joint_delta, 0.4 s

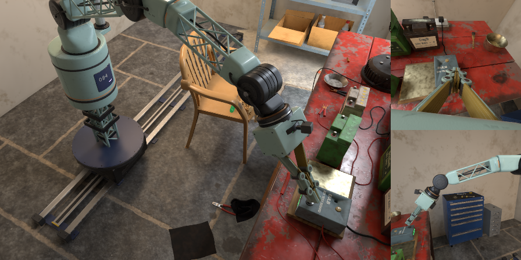R joints 17 64 41 0 33 0, 1272 -378 107, 64 -20 -74, -29 -96 0, 0. Torso joints 155. Camera 1201 -905 822, -33 60 -73, 88 48 0

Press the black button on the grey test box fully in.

R500503514500483500500
